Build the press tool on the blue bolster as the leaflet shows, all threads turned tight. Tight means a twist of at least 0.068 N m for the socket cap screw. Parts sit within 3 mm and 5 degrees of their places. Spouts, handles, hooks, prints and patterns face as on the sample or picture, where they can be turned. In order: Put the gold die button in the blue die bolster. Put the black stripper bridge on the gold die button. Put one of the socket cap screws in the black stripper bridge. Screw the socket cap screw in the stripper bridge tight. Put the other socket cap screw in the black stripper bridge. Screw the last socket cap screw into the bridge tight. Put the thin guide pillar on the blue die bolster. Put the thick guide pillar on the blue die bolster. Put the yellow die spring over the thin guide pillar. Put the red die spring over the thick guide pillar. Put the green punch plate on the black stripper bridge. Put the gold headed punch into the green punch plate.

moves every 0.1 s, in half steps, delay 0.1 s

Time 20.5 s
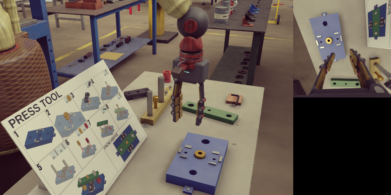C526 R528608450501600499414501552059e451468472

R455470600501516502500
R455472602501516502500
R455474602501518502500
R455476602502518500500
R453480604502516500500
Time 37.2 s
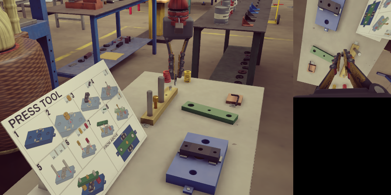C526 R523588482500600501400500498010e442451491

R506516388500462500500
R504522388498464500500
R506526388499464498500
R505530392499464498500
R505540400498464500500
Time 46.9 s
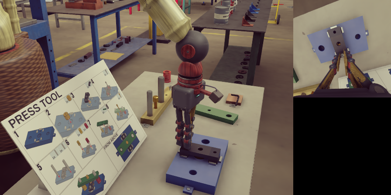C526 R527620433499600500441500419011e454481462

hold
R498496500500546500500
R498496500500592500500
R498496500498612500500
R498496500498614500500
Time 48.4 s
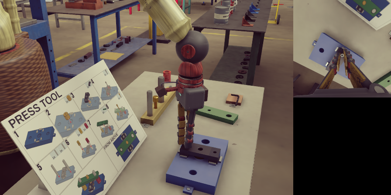C526 R527620432500600500487500599011e454480462

R495496503500614502500
R495496503500614500500
R495496503500614500500
R497496503500614500500
R497496503500614500500
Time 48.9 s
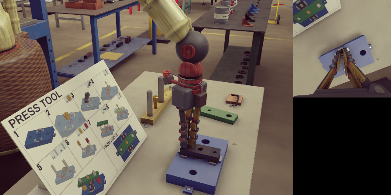C526 R527620432500600500579500561011e454480462

R497496503500614500500
R497494503500614500500
R497494503500614500500
R497494503500614500500
R498494501500614500500
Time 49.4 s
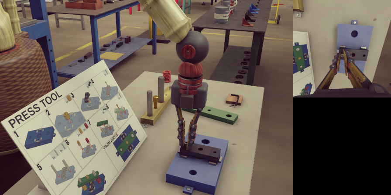C526 R527620432500600500592501462010e454481462

R498494501498614500500
R498494501498614500500
R498494501500614500500
R498494501500606500531
R498494501500568500500
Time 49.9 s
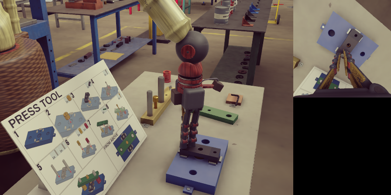C526 R527620433500600500514500401010e454481462

hold
R498494501500504500500
hold
hold
hold
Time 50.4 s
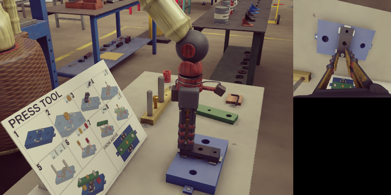C526 R527620433500600500483500401029e454480462

hold
R496496499500492500500
R496496499500454500500
R498496500500412500500
R498496500500390500500
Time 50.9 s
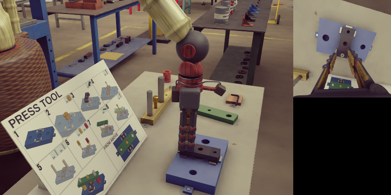C526 R527620433499600500497500400042e454481462

R498496500502386500500
R496496499502386500500
R496498499502386499500
R498496500502386499500
R498496500500386500500
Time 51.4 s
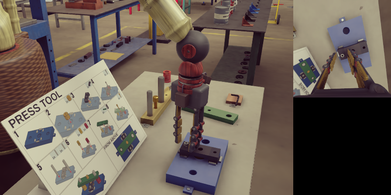C526 R527620433500600500584501446042e454481462

R498496500500386500500
R498498501500386500500
R496496499502386500500
R496496499502386500500
R498496500502386499500
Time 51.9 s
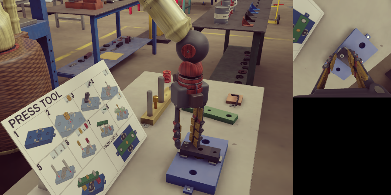C526 R527620433499600500589501545042e454481462

R498498501500386498500
R498496500500386500500
R498496500500386500500
R498496500500388500500
R496498499500388500500
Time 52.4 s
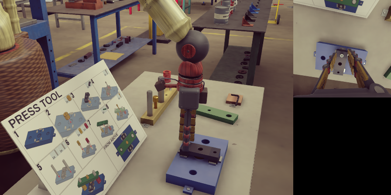C526 R527620433500600500506500600042e454481462

R498496500502386500500
R498496500502386500480
R498496500500386498500
R496496501500386498500
R496496501500386500500
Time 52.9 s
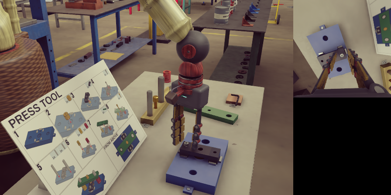C526 R527620433500600500417500556042e454481462

R498496500500386500500
R498498500502386500500
R498498500502386500477
R498498500500386500500
R498494500500394498500
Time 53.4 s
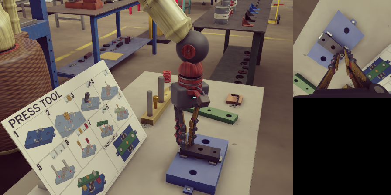C526 R527620433499600500410500456014e454481462

R498494500500432498500
R498494500500474500500
hold
hold
hold
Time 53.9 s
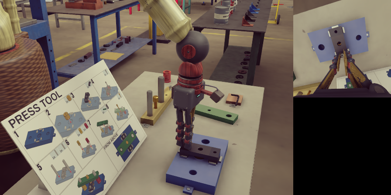C526 R527620433499600500443500418011e454481462

hold
hold
R498492500
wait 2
R498492500500546498500
R498492500500592500500
R498492500500612500500
R498492500498614500500
R498492500498614500500
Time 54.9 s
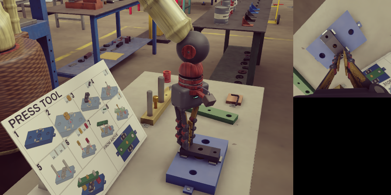C526 R527620433500600501405500467011e454481462

R496492499498614500500
R496492501500614500500
R496492501500614500500
R496492501500614500500
R496492501500614500500
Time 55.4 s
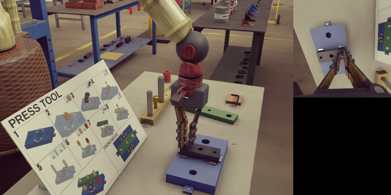C526 R527620433500600500424500565011e453480462

R496492501500614502500
R496492501500614502500
R495492503500614500500
R495492503500614500500
R495492503500614500500
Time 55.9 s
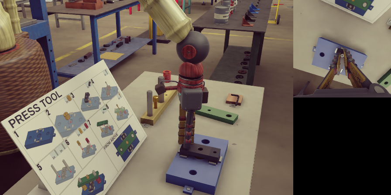C526 R527620432500600500508500600010e454480462

R497492503500614500500
R497492503500614500500
R497492503500614500500
R497492503500614500500
R497490503500614500500
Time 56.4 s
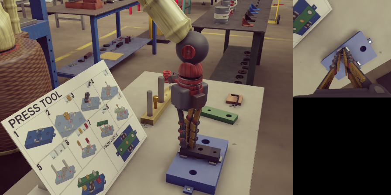C526 R527620432500600500590500543010e454481462

R499490504500614500500
R500490502500614500500
R500490502500614500500
R500490502498614500500
R500490502498614500500
